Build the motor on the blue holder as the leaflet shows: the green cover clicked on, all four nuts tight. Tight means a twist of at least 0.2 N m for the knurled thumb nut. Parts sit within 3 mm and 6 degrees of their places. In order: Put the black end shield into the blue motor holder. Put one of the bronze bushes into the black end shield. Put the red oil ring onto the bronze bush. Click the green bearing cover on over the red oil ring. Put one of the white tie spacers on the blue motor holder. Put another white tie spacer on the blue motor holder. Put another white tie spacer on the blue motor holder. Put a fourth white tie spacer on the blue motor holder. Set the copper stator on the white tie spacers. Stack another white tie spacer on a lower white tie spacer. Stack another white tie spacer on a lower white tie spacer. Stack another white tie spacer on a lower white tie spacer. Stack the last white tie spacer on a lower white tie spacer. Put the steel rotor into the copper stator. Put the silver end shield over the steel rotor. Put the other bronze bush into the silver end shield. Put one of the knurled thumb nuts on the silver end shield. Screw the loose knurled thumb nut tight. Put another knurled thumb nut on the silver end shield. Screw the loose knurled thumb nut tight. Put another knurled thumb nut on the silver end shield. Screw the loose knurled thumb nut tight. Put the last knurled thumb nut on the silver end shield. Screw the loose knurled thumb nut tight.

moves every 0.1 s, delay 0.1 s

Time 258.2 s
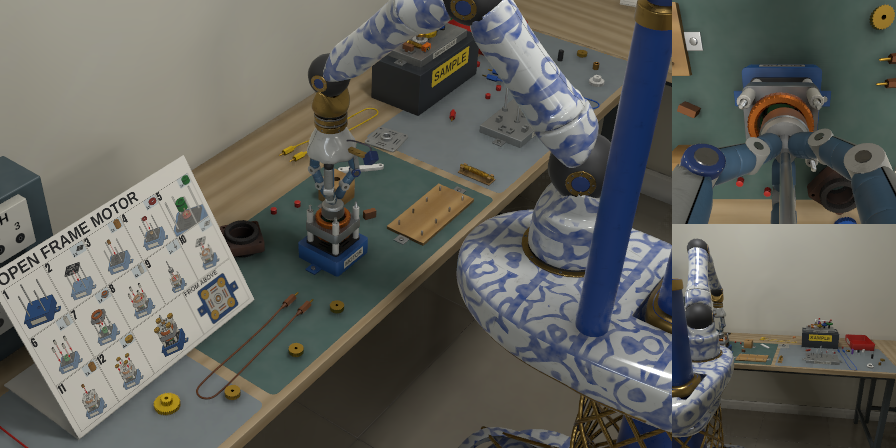C538 R499773625503600499407502462007t500490646i511506645m489506646e552657595

R500501500t497520488
R500502499t497520488
Rt497520488
R501501500t497520488
R500500500t497520488
R499500500t497520488
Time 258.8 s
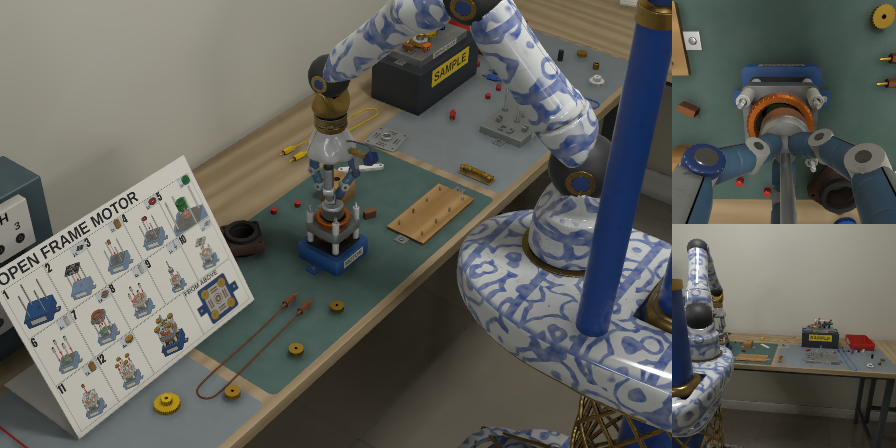C538 R499774625502600499407502462007t500490646i511506645m489506646e552657595

Rt497520488i479487485
R499499500t497520488m525484481
R499498501t497520488
Rt497520488
R498498501t497520488
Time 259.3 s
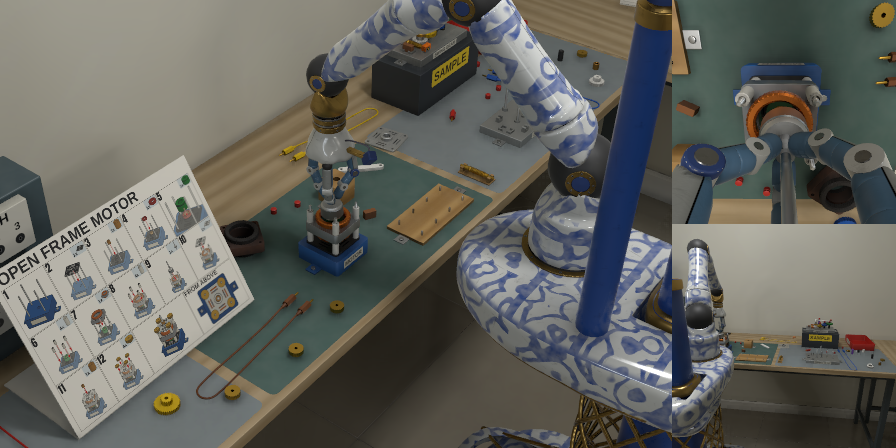C538 R499773626503600499407502462007t500490646i511506645m489506646e552658595

Rt497520488
R499499500t497520488m525483481
R500501500t497520488
Rt497520488
R501502500t497520488m525484481
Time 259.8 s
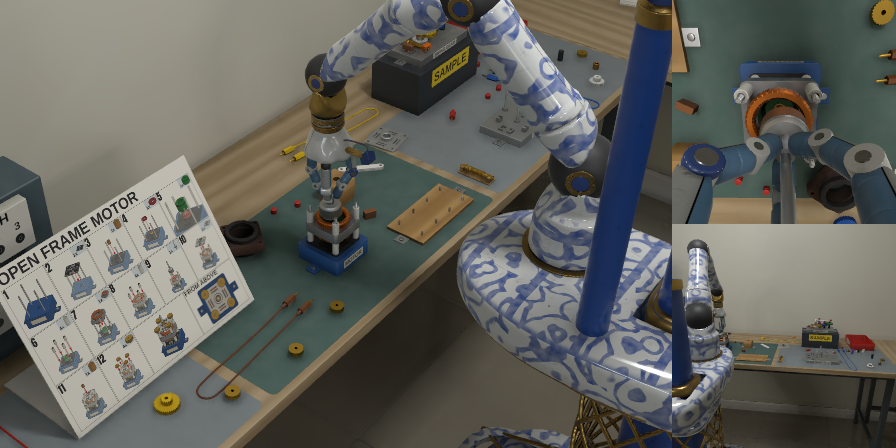C538 R498773626503600499407502462007t500490646i511506645m489506646e551658595

Rt497520488
R501501499t497519489
R501501499t497520489
R500499501t497520488
R500500502t497520488
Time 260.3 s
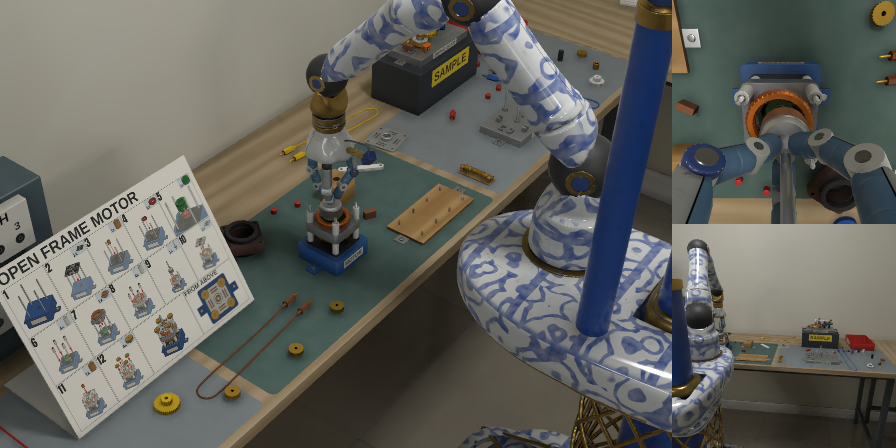C538 R499773626503600499407502462007t500489646i511506645m489506646e552658595

R500499501t497520488
R501498501t497520487
R500499501t497520488
R500500500t497520488m525483481
R500501500t497520488
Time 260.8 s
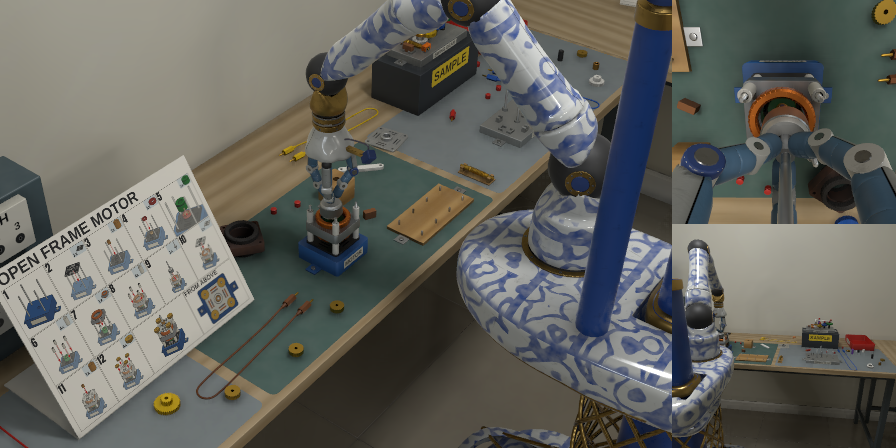C538 R499774626503600499407502462007t500490646i511506645m489506646e551658595

R500502500t497520488m525484481
Rt497520488
R501501499t497520489m525484482
R501500500t497520488
R501500501t497520488
R501499501t497520488m525483481
R501498501t497520488
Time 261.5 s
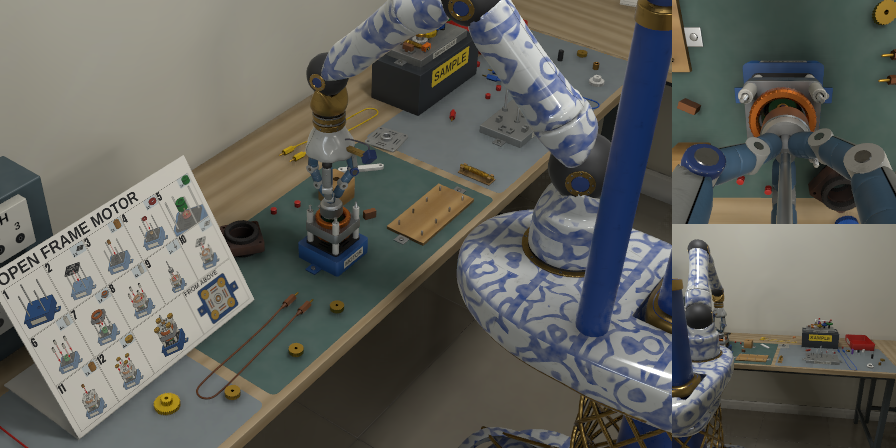C538 R499774627503600499407502462007t500490646i511506645m489506646e552658595

R501499501t497520488
R501500500t497520488
R501501499t497520488
R500501500t497520488
R499501501t497520488
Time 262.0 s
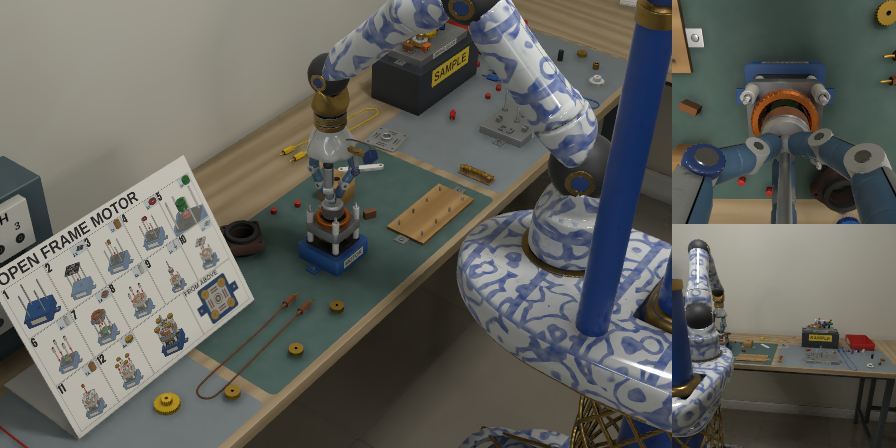C538 R499774627503600499407502462007t500489646i511506645m489506646e552658596

R499501501t497520488
R500501500t497520488
R501501499t497520488
R501501500t497520488
R500501500t497520488i479487484
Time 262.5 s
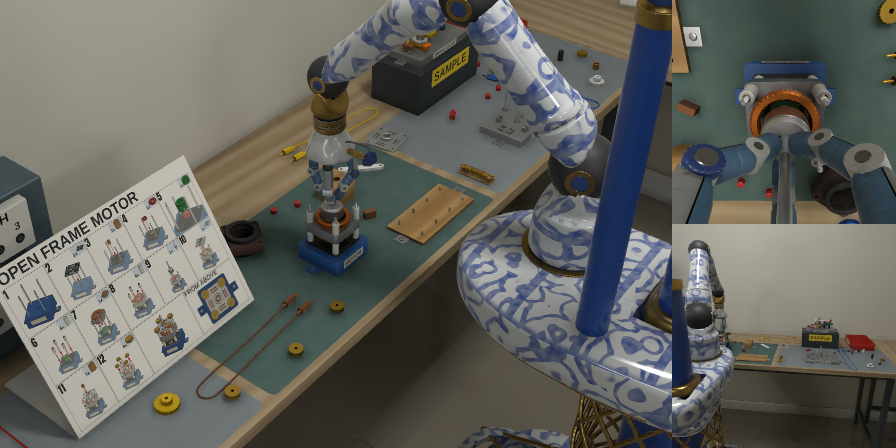C538 R499775627503600499407502462007t500489646i511506645m489506646e551659596

R500501500t497520488
R500501500t497520488
R500502500499500500500t497520488
R500502500t497520488
R500501500t497520488
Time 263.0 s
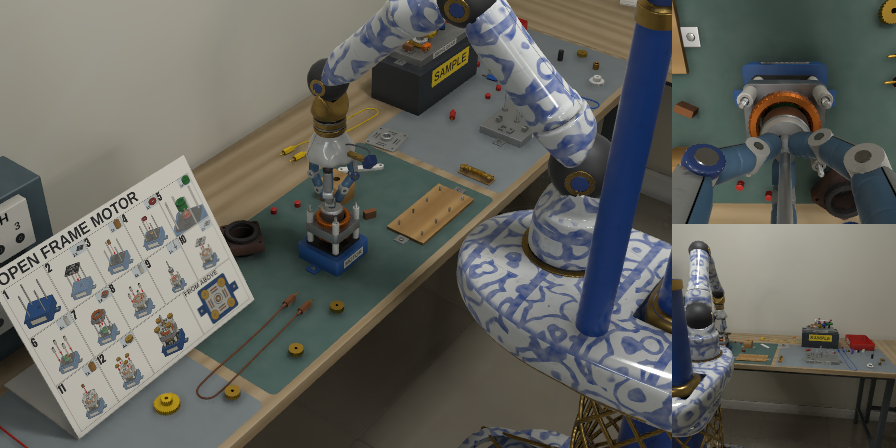C538 R499777627503600499407502462007t500489646i511506645m489506646e550659597

R501501500t497520488
R501501500t497520488
R500502500t497520488m525484481
R500502500t497520488
R500501500t497520487m526484480
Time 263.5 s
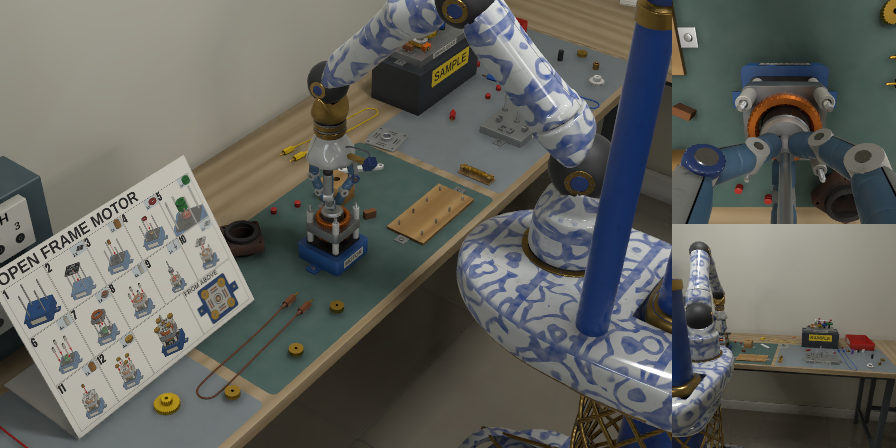C538 R499778627503600498407502462007t500489646i511506645m489506646e549660597

R500502500t497520488m526484481
Rt497520488
R500500500t497520488m525484481
R500501500t497520488
R500501500t497520488
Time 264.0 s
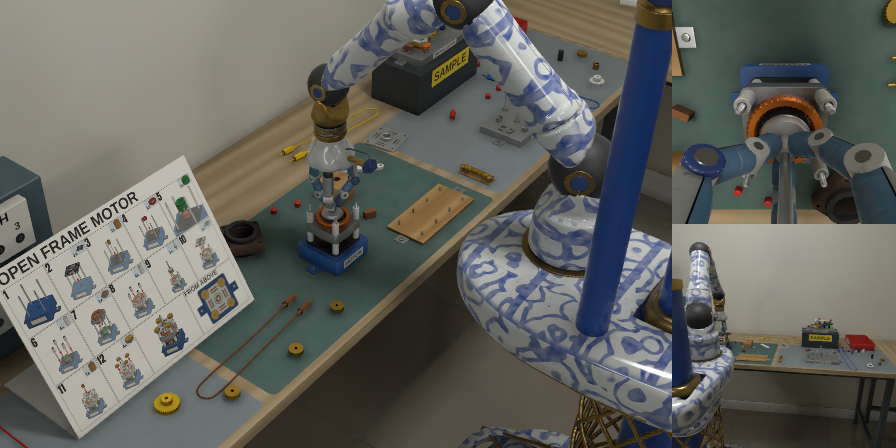C538 R499779627503600498407502462007t500489646i511506645m489506646e549661597

R500501500t497520488
R500502500t497520488
R500502500t497520488
R500501500t497520488
R500501500t497520488
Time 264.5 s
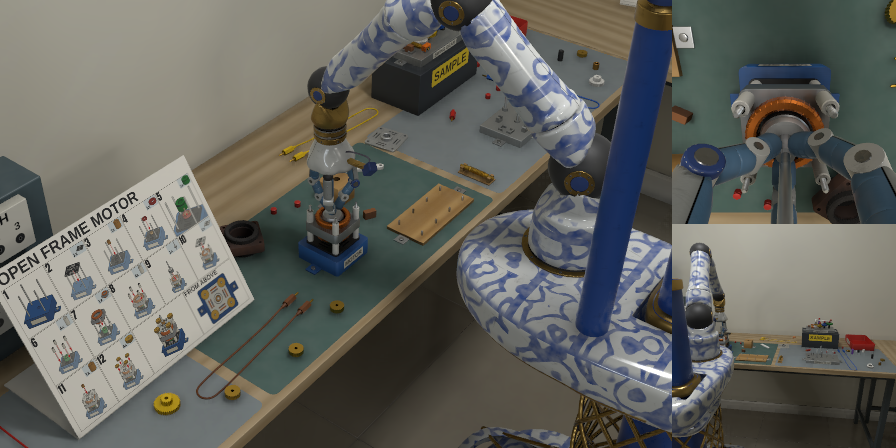C538 R499781627503600498407502462007t500489646i511506645m489506646e548661598

R500501500t497520488
R500501500t497520488
R500502500t497520488
R500502500t497520488
R501501500t497520488m526483480
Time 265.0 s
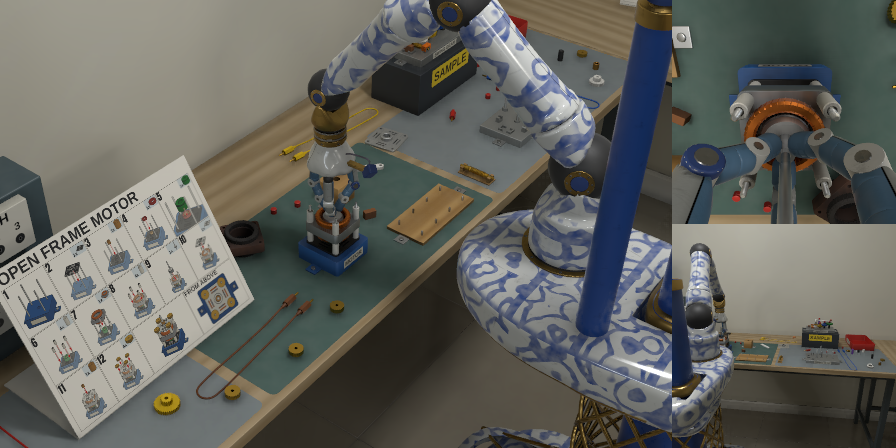C538 R499782627503600498407502462007t500489646i511506645m489506646e548662598

R501501500t497520488
R500501500t497520488m525484482
R500501499t497520488
R500501499t497520488m525484481
R500501500t497520488
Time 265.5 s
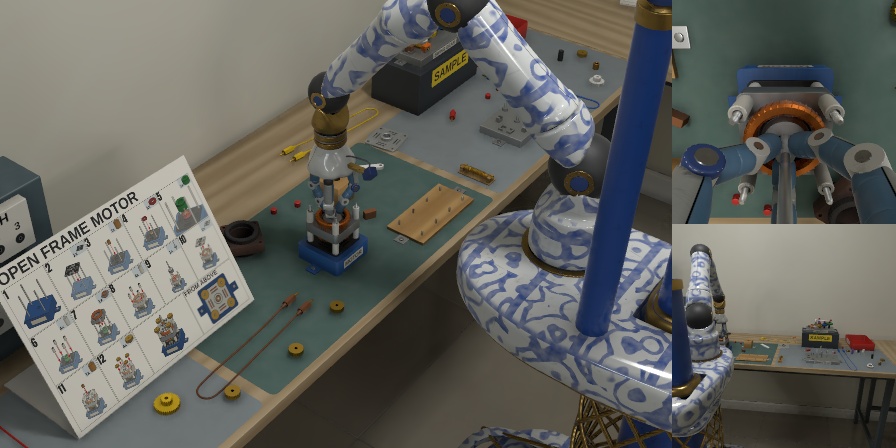C538 R499783627503600498407502462007t500490646i511506645m489506646e547662598

R500502500t497520488m525484482
Rt497520488
Rt497520488i478488484m524484482
Rt497520488
Rt497520488
R500502500500500501500t497520488
R500499500500500500500t497520488
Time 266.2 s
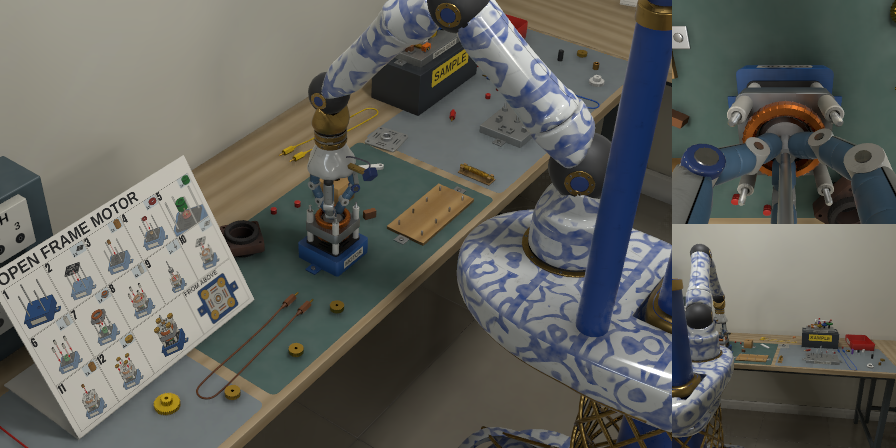C538 R499783627502600498407502462007t500490646i511506645m489506646e547662598

Rt497520488
Rt497520488
Rt497520488m525484482
Rt497520488i479487484
R500500500t498518489i480488486m522486484
Rt499509496i491494495m511493494
Rt500499500i500501500m500500501
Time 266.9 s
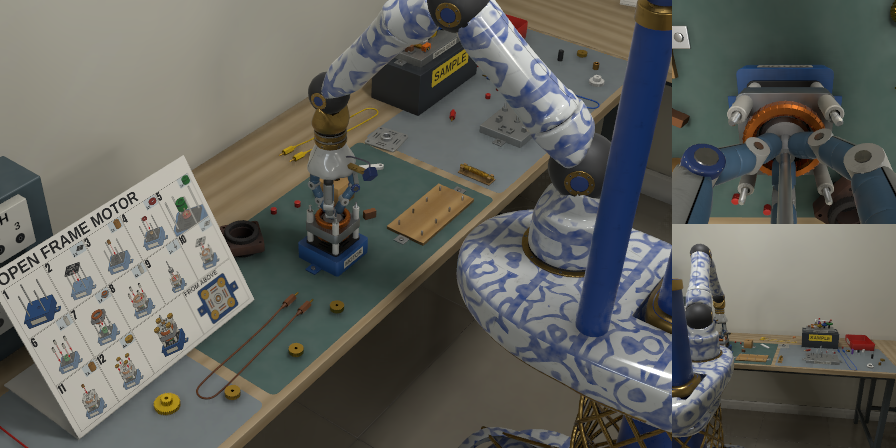C538 R499783627502600499407502462008t500489646i511506645m489506646e547662598

R500499500i501501500m499500500
R500499500t500499500i501501500m499501500
R500499500t500499499i501501499m499501499
R500498500t500497499i503502499m497502499
R500490500t500491499i506504500m495503499
R500478500t500493500i506503501m495503500
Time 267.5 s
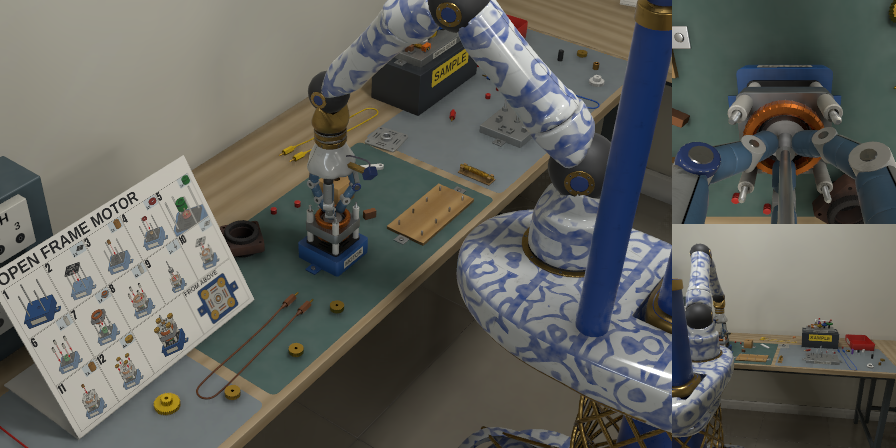C538 R499782627502600498407502462016t500485646i514508645m486508646e548661598

R501468500i503502501
R501461500i501500501
R500459501500498500500
R499461503500495501500
R499473503500495500500
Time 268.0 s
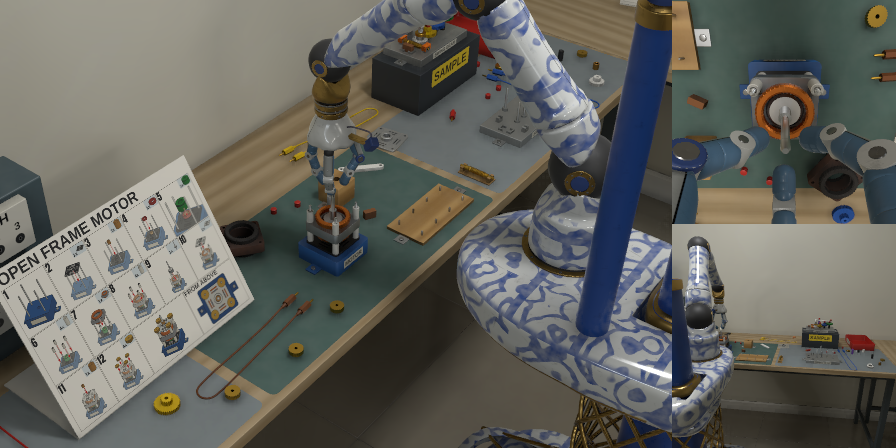C538 R499763627502600499408501460026t500479646i519511647m482511646e558653594

hold
hold
R500500500
hold
Rt500495502i504502502m496502502
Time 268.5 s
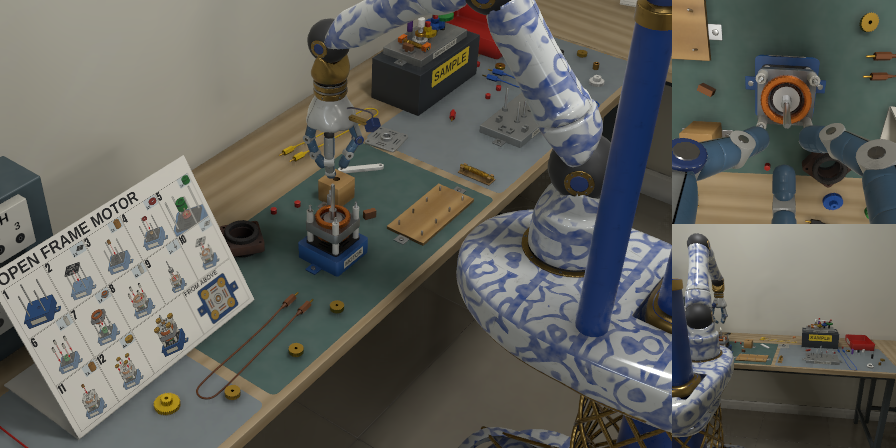C538 R499758628502600499410501457026t500479646i518511647m482511646e559653594

Rt500478506i518511505m481511506
Rt500461505i537521504m463521504
Rt500452499i545526498m455526498
Rt500462495i536521495m465520495
Rt500477495
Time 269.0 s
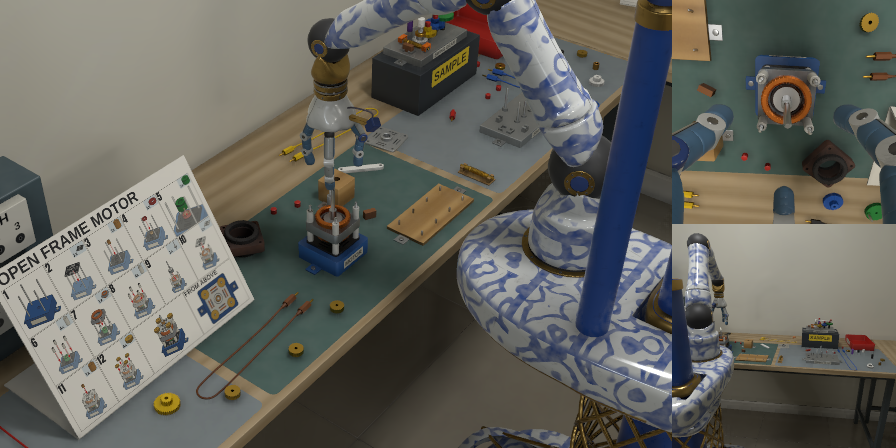C538 R499758628502600499410501457118t500433651i558533651m442533651e559653594

Rt500490497
Ri502501499
hold
hold
B501497500
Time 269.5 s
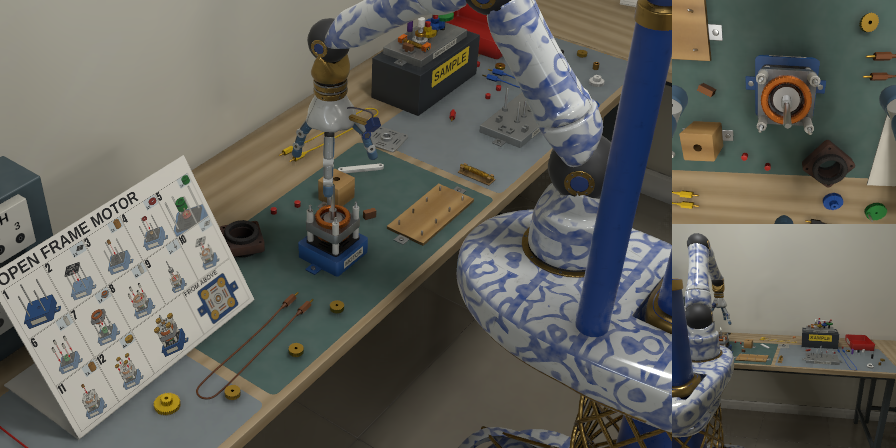C538 R499758628502600499410501457142t500418646i571541647m430541647e559653594

B504490500
B507481500
B509471500
B512463500
B515456500
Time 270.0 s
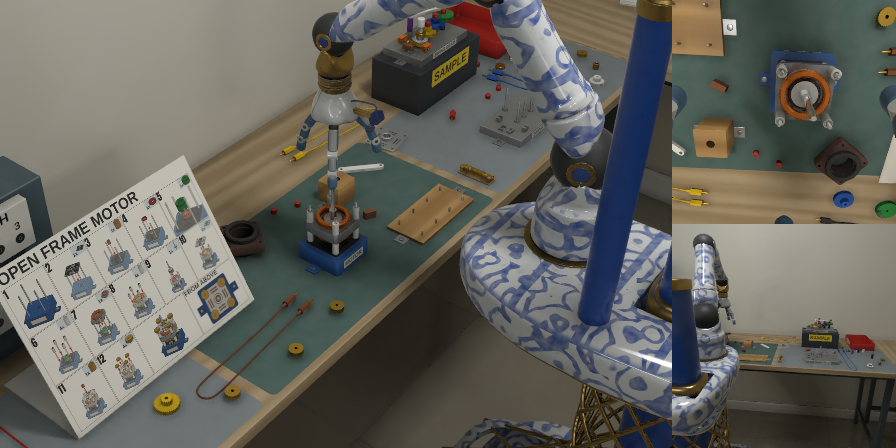C538 R502758638502600499410501457142t500417646i571541647m430541647e563653607

B518450500
B519444500
B521439500
B522437500
B522436500
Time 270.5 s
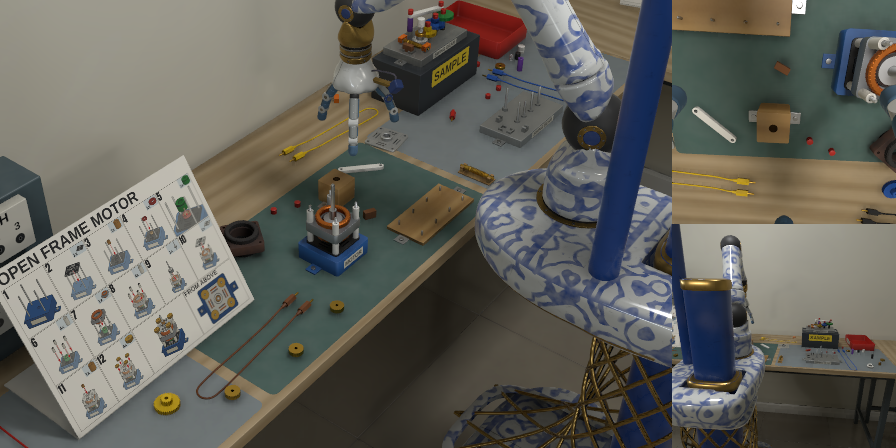C538 R513758668502600499410501457142t500417646i571541647m430541647e574653638

B521437499
B521437500
B521441500
B519445500
B517450500
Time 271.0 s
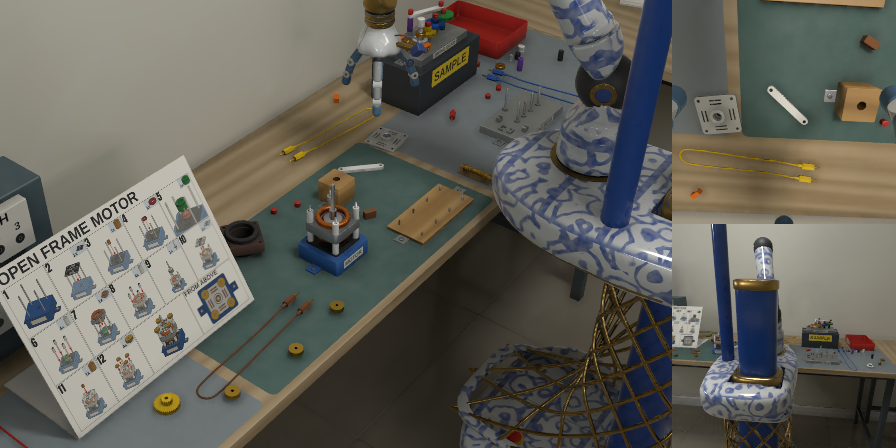C538 R523758699502600499410501457142t500417646i571541647m430541647e583653665

B515457500
B512465500
B509472500
B506482499
B503491500
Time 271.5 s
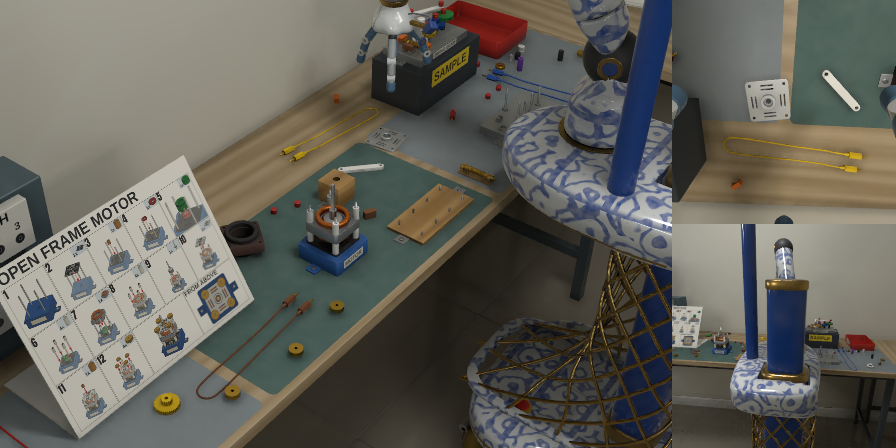C538 R531758721502600499410501457142t500417646i571541647m429541647e591653687

hold
hold
hold
R497519506500499500500t500502500i499500499m500500499
R495537512500497501500t500508500i494497499m505497499
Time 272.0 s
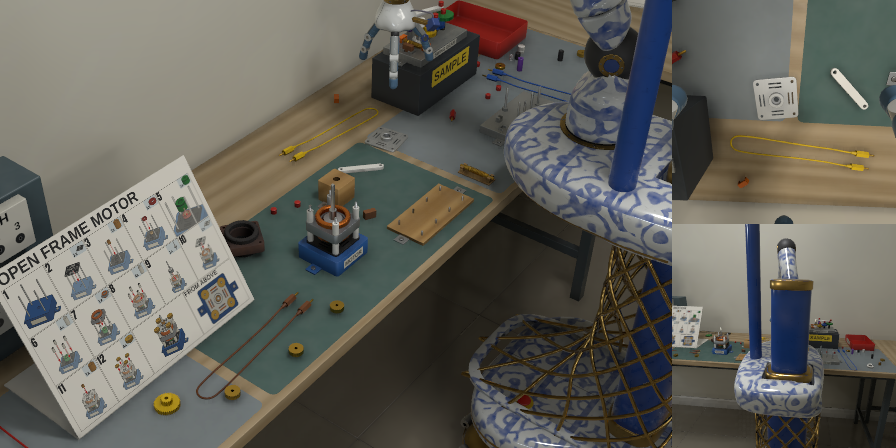C538 R532759724502600499410501457142t500418646i571541647m429541647e590654691

R495546513500497501500t500513500i490494500m510494500
R497546509501497501500t500511500i490494500m510494500
R498547505501497501500t500508500i490494500m510494500
R498547504501497501500t500506500i490494500m509495500
R499543503501497501500t500505500i490494500m510495500
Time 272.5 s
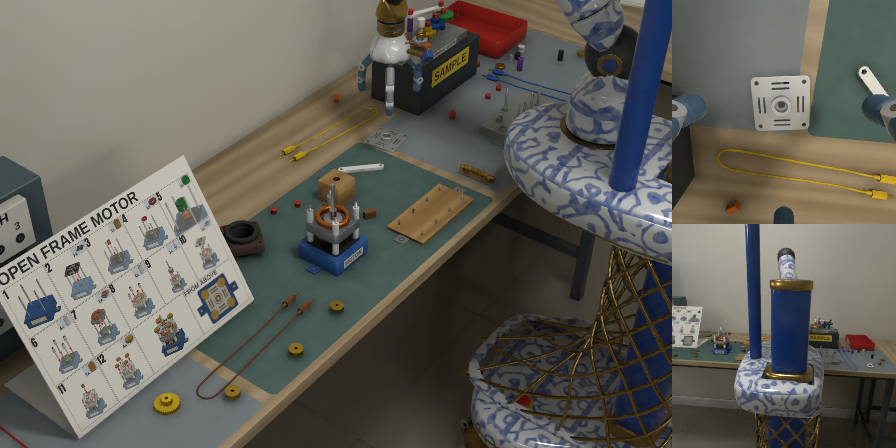C538 R530784728501600499412501452116t500433647i557533647m443533647e578666698

R500536501t500505500i490494500m510495500
R501521500t500507500i490494500m510494500
Rt500508500i490494500m510494500
Rt500509500i490494497m510494498
Rt500508500i490494493m510494494
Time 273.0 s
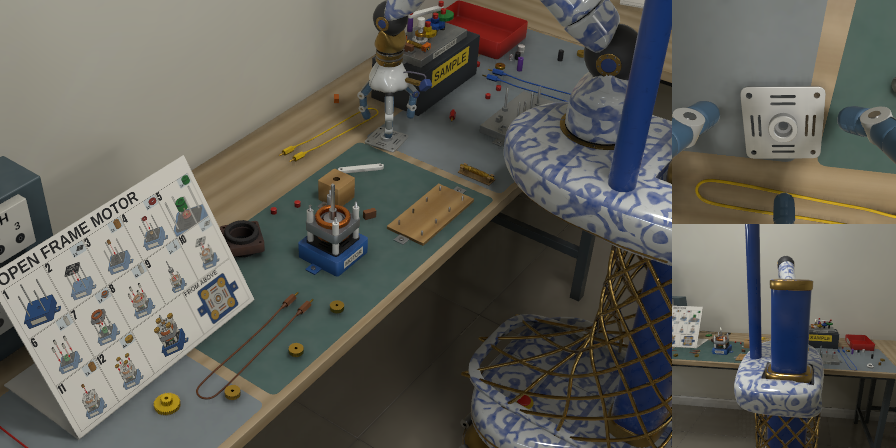C538 R530797729501600500413500450086t500443647i542524647m458525647e574671701

R500500500t500508500i490494489m510494490
Rt500508500i489494489m511494488
Rt500511494i491495492m510494491
Rt500512490i497498496m503498495
Rt500511488i497499499m502499499
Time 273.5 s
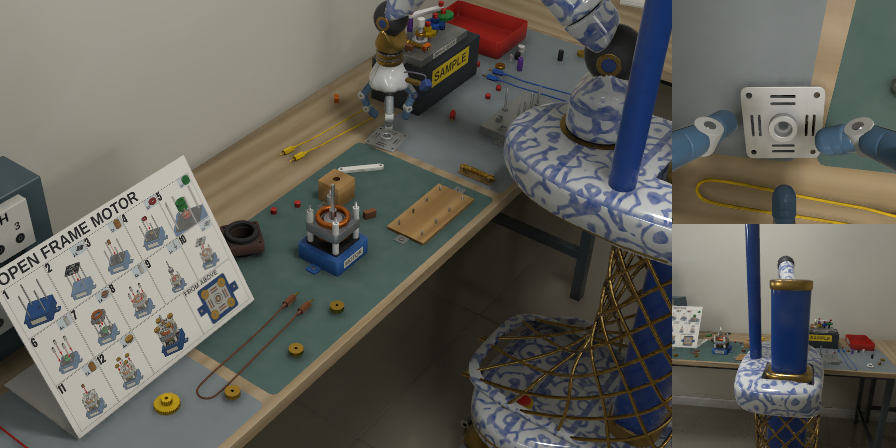C538 R530797729500600500413500450051t500458644i526515633m474515633e574671701

Rt500512491i498499500m502499500
Rt500507498i497498499m503498499
Rt500503502i491495495m510494495
Rt500496501i500500501m501500500
Rt500500497
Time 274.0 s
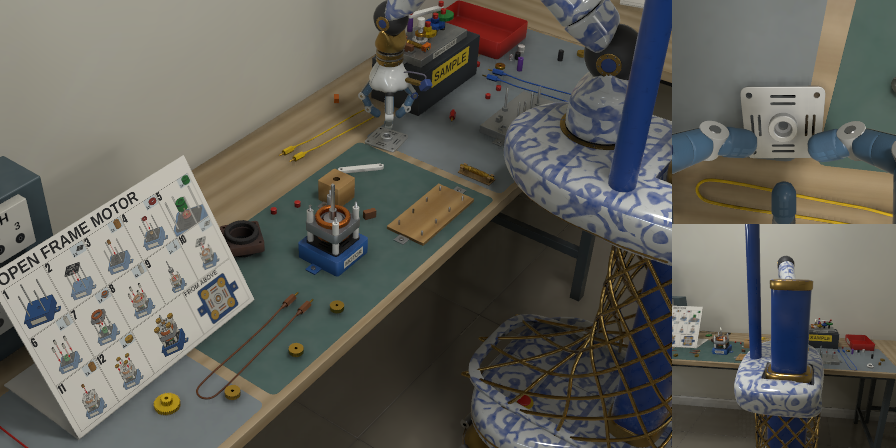C538 R530797729500600500413500450034t500471636i520511630m480511630e574671701

Rt500502497i504502503
R500506501m498501501
R499520501500499500500t500502500i501500500
R498528501t500502500
R499526501
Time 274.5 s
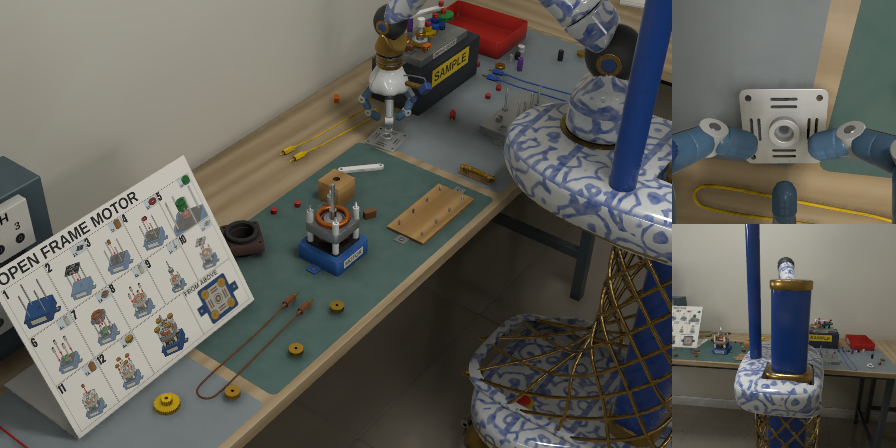C538 R529803729501600500414501450038t500472633i523513633m477514632e571676703

R500516500
R500507499
R500501500
hold
hold
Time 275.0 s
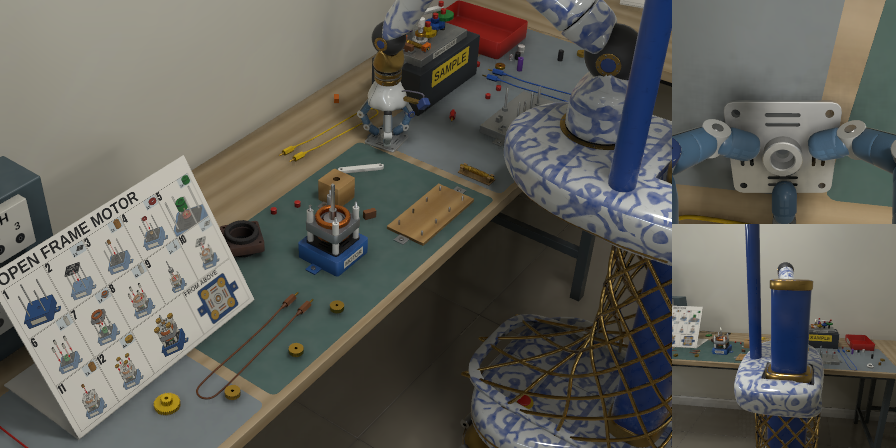C538 R529809729500600500414500450037t500473633i524513633m477514632e569679704

hold
R500500500
R500502500
R501504500
R501505500
R500504500
R500499500
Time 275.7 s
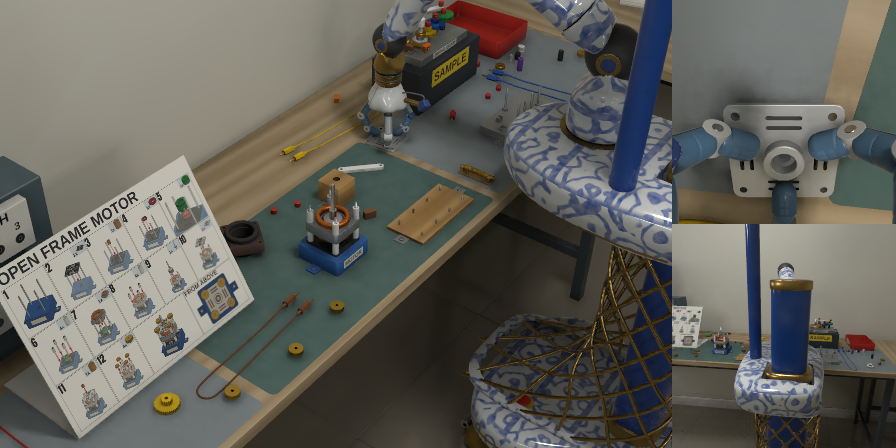C538 R529810729500600500414500450037t500473632i523513632m477513632e569680704

hold
hold
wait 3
Rt500504500i496498500m503498500
Rt500505500i495498500m504498500
Ri495498500m504497500
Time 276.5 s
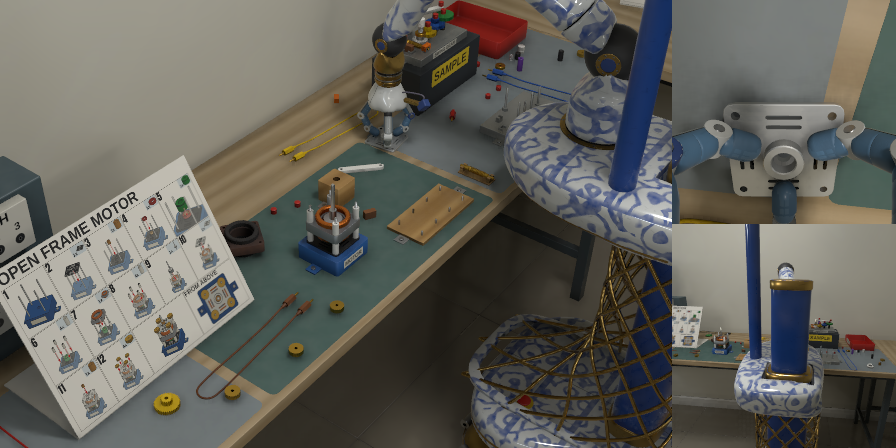C538 R529810729500600500414500450032t500476633i521512633m479512632e569679704

Rt500503500i495497500m504497500
Rt500503500i495497500m504498500
Rt500503500i495497500m504498500
Rt500501500i500500499m500501500
R501501501t500502498i495497497m504498497
Rt500505496i490494493m509495494
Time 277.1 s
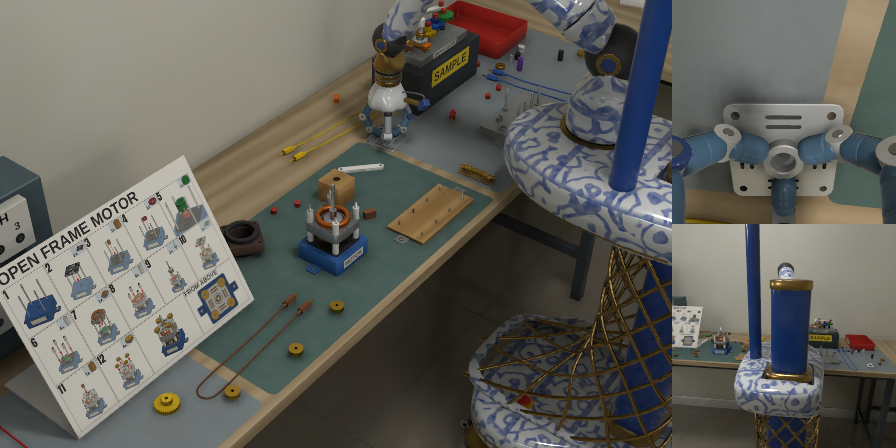C538 R529810729500600500414500450024t500480633i517510633m483510633e569679704

Rt500509494i486492490m514492491
R500500500t500508495
Rm512493492
hold
R500501500
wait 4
R500491500
R500480499
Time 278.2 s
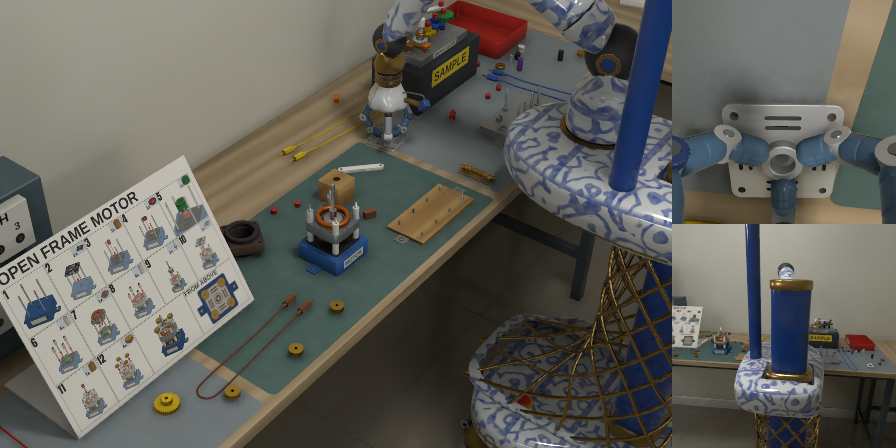C538 R530810729501600500414500450022t500480632i516509632m484509632e569679704

R499466494500501500500
R497458487
R493457476500502500500
R491461467
R488466459499502500500
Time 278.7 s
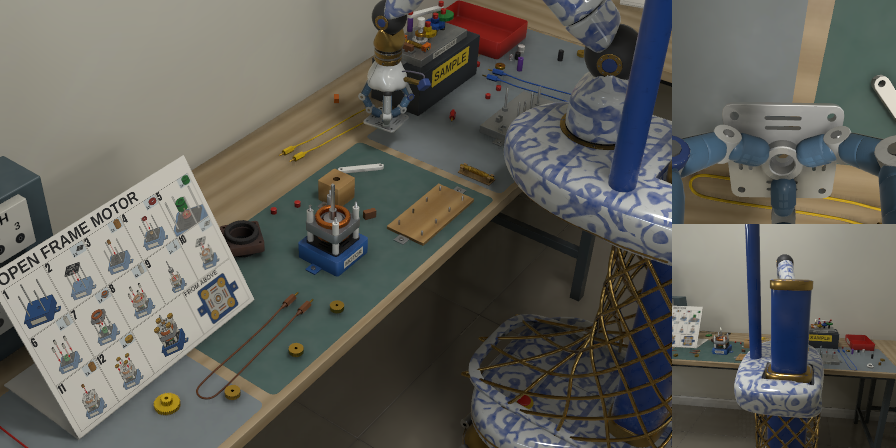C538 R527790722500600500412500452022t500480632i516509632m484509632e577665694

R487471456
R486475453500502499500
R486477452500502499500
R486480452
R486482452499502500500
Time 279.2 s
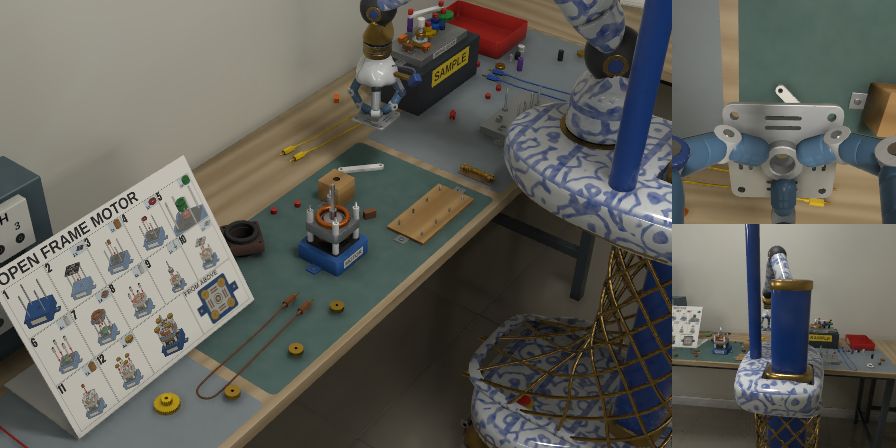C538 R520776697500600500411500454022t500480632i516509632m484509632e580659680

R486483450
R485484450500502500500e500500475
R485486449e498503474
R485488449500501500500
R486489450499502500500
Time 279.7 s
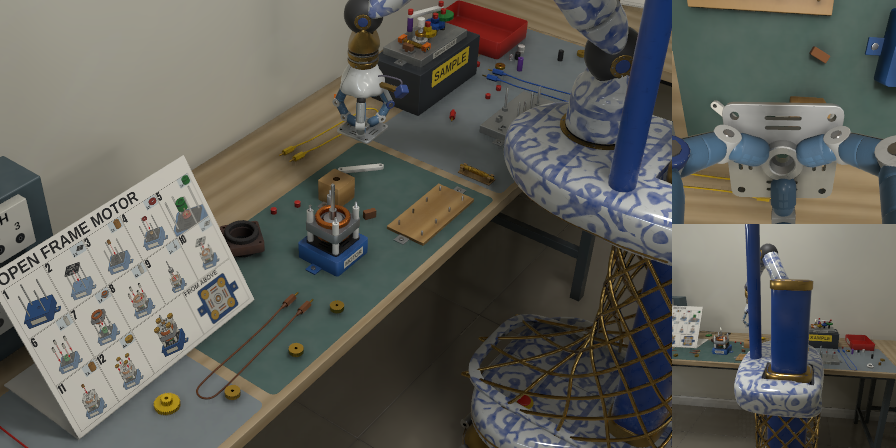C538 R512768672500600500410500457022t500480632i516509632m484509632e580659669

R486489450499502500500
R485490448
R485492449500501500500
R485494450500502501500
R486497452499502501500
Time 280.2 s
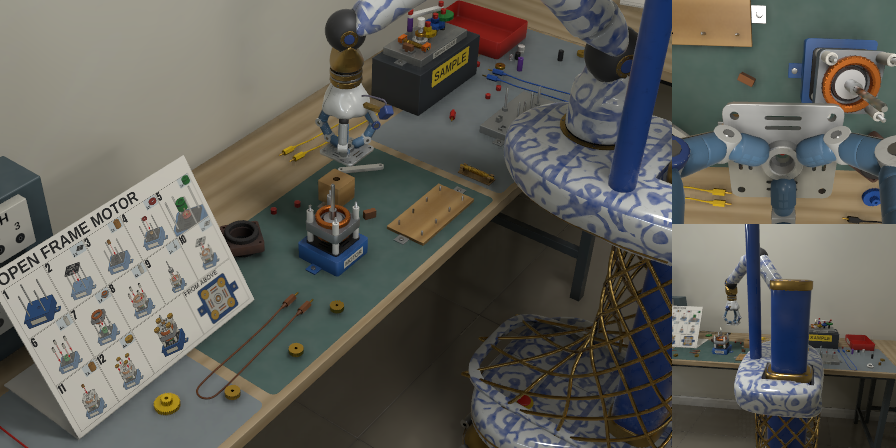C538 R503762641501600500408501460022t500480632i516509632m484509632e576667655

R490504463
R494510477500501500500i488492491
R497507490
hold
R500500500499500501500
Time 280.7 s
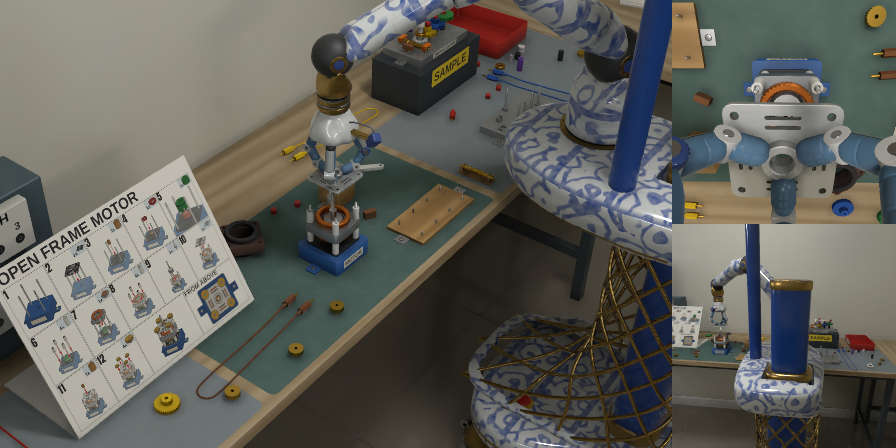C538 R499765627501600500407501462022t500480632i516509632m484509632e572673650

hold
hold
R499510500500499499500
R497522500
R497527500500499499500
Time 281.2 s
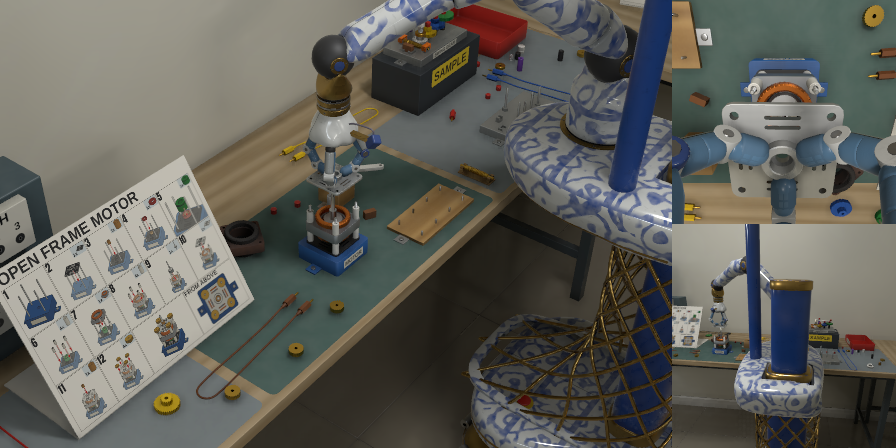C538 R499767627501600500408500462022t500480632i516509632m484509632e571673650

R499525500
R500515501
hold
hold
R501499500
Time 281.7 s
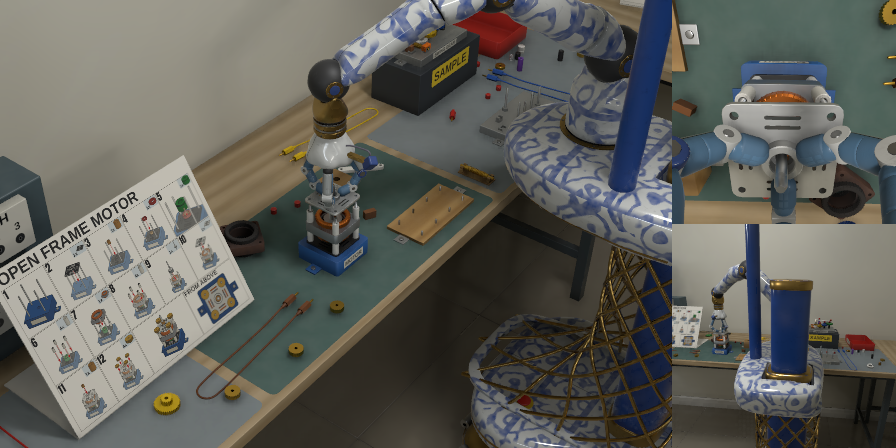C538 R498777627502600500408501461022t500480632i516509632m484509632e568678649

hold
hold
R500502500
R500504500
R500505500m511492493
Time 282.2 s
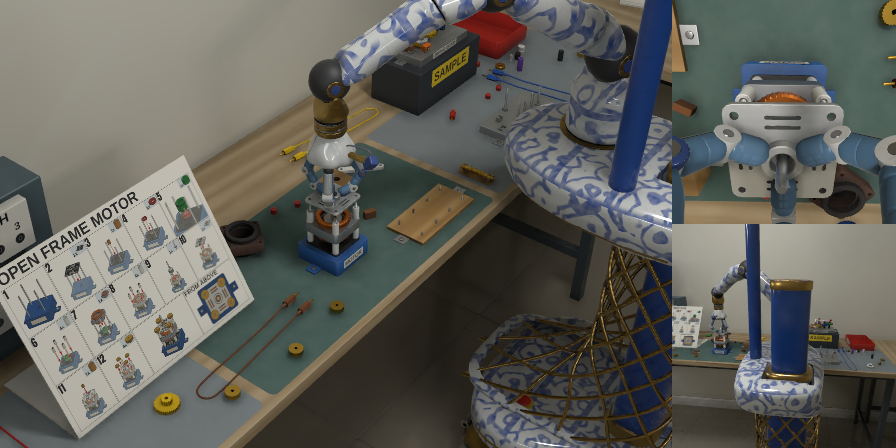C538 R498777627501600500408501461022t500480632i516509632m484509632e568678649

R500505500
R500505500
R500505500
R501505500
R501505500
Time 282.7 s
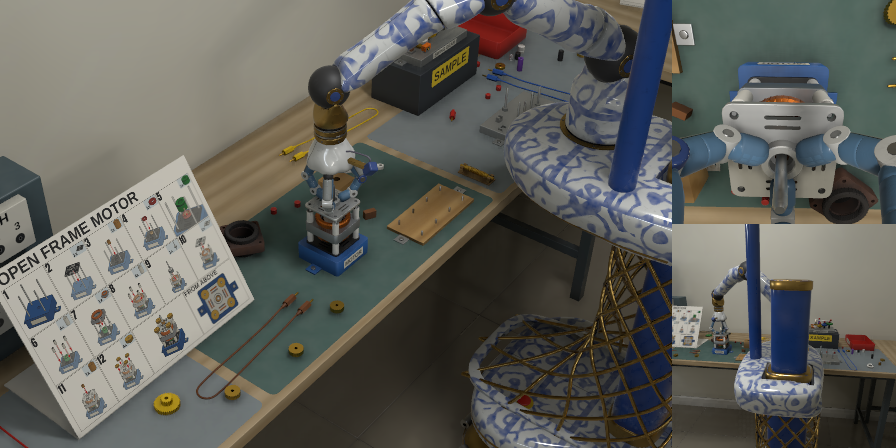C538 R498780626502600500408501461022t500480632i516509632m484508632e567680648

R500505500
R500505500
hold
hold
Rt500505497i494496496m506496496
